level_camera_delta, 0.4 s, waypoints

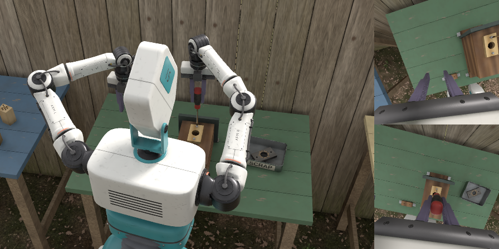R 46 1187 1402, 0 100 0, 100 0 -9, 29. L -232 1232 1386, 0 100 0, 96 0 -29, 46. Base. Camera 1489, 0 69 73, 100 0 0

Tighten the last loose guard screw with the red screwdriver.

R499508500500566500471 L500500500 B500500500
